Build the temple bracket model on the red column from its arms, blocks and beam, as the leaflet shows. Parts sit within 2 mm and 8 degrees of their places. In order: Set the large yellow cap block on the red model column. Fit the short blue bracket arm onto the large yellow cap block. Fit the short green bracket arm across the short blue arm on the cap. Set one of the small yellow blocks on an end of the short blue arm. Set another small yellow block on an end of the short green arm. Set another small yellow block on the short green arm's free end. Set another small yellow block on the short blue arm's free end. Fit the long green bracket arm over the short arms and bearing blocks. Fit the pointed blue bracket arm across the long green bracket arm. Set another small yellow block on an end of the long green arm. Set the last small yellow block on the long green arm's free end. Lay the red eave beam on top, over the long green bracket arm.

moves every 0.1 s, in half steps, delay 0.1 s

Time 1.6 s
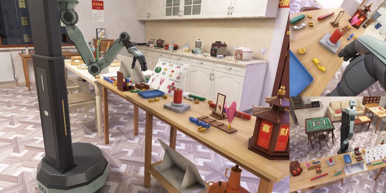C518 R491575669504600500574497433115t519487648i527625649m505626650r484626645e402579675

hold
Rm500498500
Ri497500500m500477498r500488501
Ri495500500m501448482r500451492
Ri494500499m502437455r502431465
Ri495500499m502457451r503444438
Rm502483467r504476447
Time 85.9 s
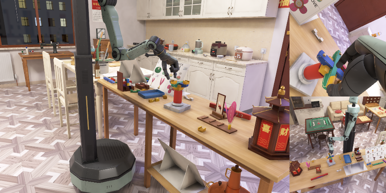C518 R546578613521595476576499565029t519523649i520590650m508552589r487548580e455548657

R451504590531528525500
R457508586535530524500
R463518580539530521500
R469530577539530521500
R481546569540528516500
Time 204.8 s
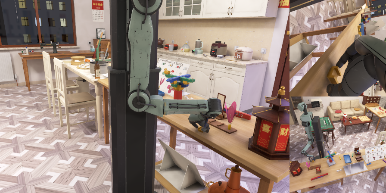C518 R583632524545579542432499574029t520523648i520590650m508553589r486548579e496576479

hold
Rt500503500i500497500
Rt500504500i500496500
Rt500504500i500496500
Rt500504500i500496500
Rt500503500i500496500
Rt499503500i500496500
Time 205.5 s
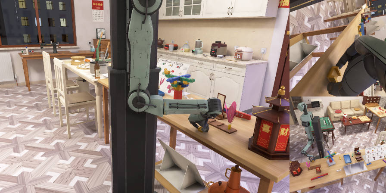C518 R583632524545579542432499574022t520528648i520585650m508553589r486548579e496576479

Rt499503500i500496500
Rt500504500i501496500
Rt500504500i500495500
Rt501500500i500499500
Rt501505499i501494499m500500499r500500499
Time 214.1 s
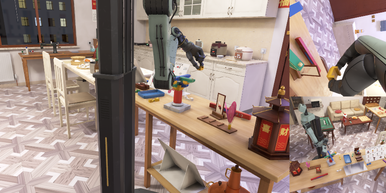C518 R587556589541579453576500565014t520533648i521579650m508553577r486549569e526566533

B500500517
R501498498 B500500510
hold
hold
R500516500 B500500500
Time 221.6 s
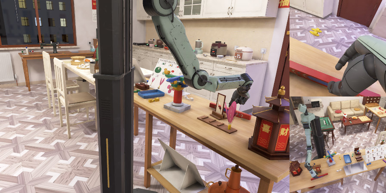C518 R650621591475591531578500563017t520531648i520581650m508553588r486549579e567559515

R494542508t499498500i499502500m500500502r500499501
R499530502
R500516500t500498500i500502500
R500506500
hold
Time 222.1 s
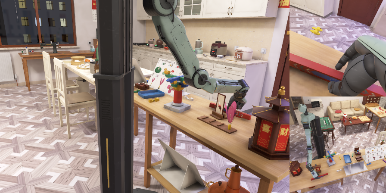C518 R649629593475591532578500563019t519529648i520583650m508552590r486548580e567558517

hold
hold
Rt500503500i500497500
Rt500505500i500496500
Ri500496500
Rt500504500i500496500
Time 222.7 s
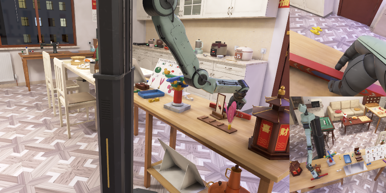C518 R649629593475592531578500563015t520533648i520580650m508552590r486548580e567558517

Rt500503500i501496500
Rt500503500i501496500
Rt499503500i500496500
Rt500504500i500496500
Rt500504500i500498500
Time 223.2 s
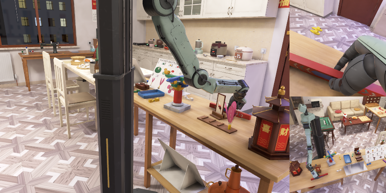C518 R649629593475592531578500563007t519537649i521575650m508553590r486548580e567558517

Rt500503499i500496499
Rt501511496i502488496m500500497r500501497
Rt502519494i503480493m500499496r500500496
Rt502521493i504478492m500500496
Rt502521493m500500496r500500497
Rm500500496r500500497
Rm500500496r500500497
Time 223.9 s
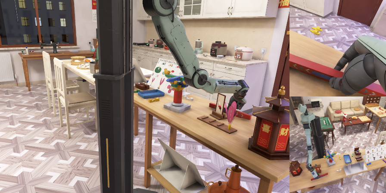C518 R649630593475592531578500563004t519539648i522572650m508553585r486548575e567559517

Rm500500496r500501497
Rt504521493
hold
Rt505521493
hold
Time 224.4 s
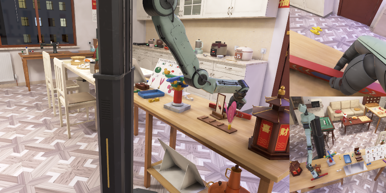C518 R649630593475592531578500563004t520539648i522572650m508553580r486549571e567558517

Rt504521493
Rt503521493
hold
hold
hold
hold
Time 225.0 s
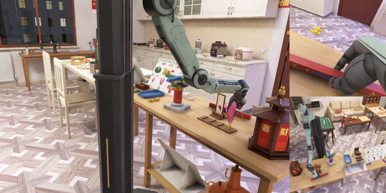C518 R649630593475592531578500563004t520539648i522572650m508552579r486549571e567558517

R500490500
R500480500
R500474500
R500470500
R499480498
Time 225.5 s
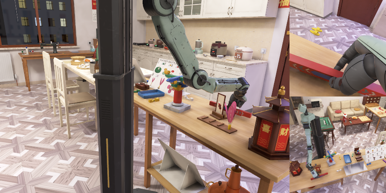C518 R649625593475592532578500563004t520539648i522572650m508552579r486549571e566559517

hold
R500500500
hold
R500496500
R498480501
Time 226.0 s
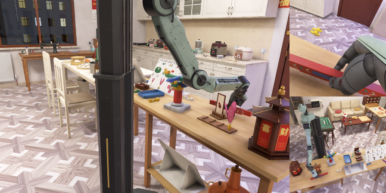C518 R649624593475592531578500563004t520539648i522572650m508552579r486549571e566559516

R494462502
R486438504
R478418504
R473398507500498500500
R469388508
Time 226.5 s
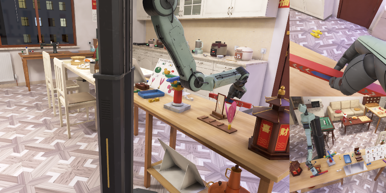C518 R645608594476592532578499563004t520539648i522572650m508552579r486549571e562562515

R469384508501496502500
R467384509
R459386511501496502500
R450390513
R432402516499496502500
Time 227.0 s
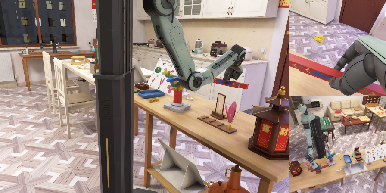C518 R635577596475592531577499564004t520539648i522572650m508552579r486549571e561562517

R414416521499494502500
R400440522
R391462525501496502500
R383480527501494502500
R381494526
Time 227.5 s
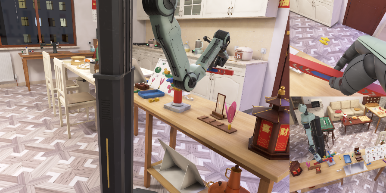C518 R610560602474592531575499566004t520539648i522572650m508552579r486549571e554564521

R381500526
R381502526501496502500
R382502525
R389502525
R406506521
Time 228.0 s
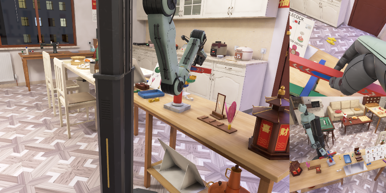C518 R577560610474592530573499568004t520539648i522572650m508552579r486549571e538570520

R427512515501496502500
R455518510
R478520504
R494512502500500500500
R500504500
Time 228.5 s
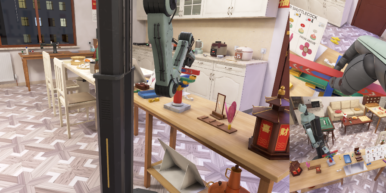C518 R563564613473592530572499569004t520539648i522572650m508552579r486549571e529572517

hold
hold
R499500498501500502500
R499504496
R501506496499498502500
R501506498
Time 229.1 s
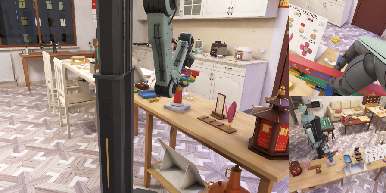C518 R563565613472591530572500569004t520539648i522572650m508552579r486549571e529572516

R502508499500500500500
R500508500
R498506501
R499506498
R499508498
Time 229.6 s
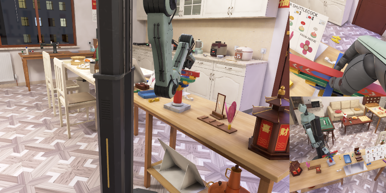C518 R563567613472591529572500569004t520539648i522572650m508552579r486549571e528572515

R500508500
R500506500
R500502500
hold
hold
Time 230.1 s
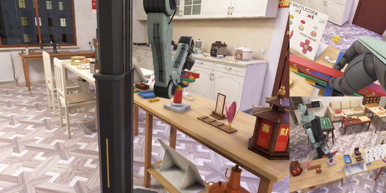C518 R563569612472591529572500569004t520539648i522572650m508552579r486549571e528573514

Rt502511497i502489497
Rt499500500i500499500
Rt500499500i500501500
hold
R500502500t500500499
Rt500499500i499501500
Rt500495500i499505500m500500501
Rt500490500i498510499m500500503r500499504
Rt499490500i498511500r500499506
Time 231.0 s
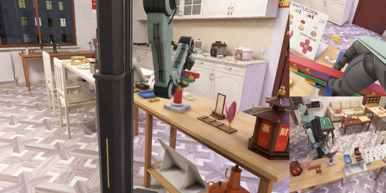C518 R563569612472591529572500569012t520534648i521577650m508552580r486549571e527573514

Rm500500503r500499506
Rm500500503r500500504
hold
R500492500m500500503
R500478500m500500503r500500501
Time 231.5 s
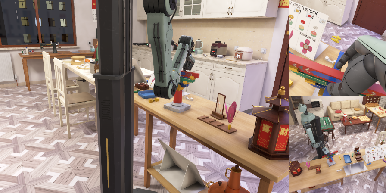C518 R563569612472591529572500569025t519526648i520587650m508552585r486548579e527573514

R498460492
R495446481m500500503
R494442470
R492448463
R493460465
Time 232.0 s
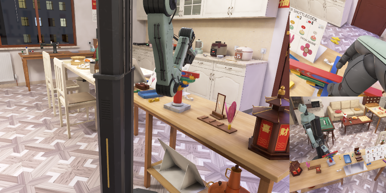C518 R562556608472591530572500569025t519525648i520587650m508552589r486548580e530571518

R493474475
R496486486
R498494494
hold
hold
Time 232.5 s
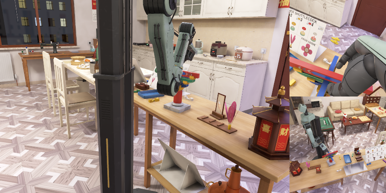C518 R561551603472591529572500569025t519525648i520587650m508552589r486548580e532571520

hold
hold
hold
hold
hold
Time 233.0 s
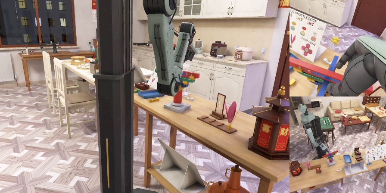C518 R561551603472591529572500569025t519525648i520587650m508552589r486548580e532571520

hold
hold
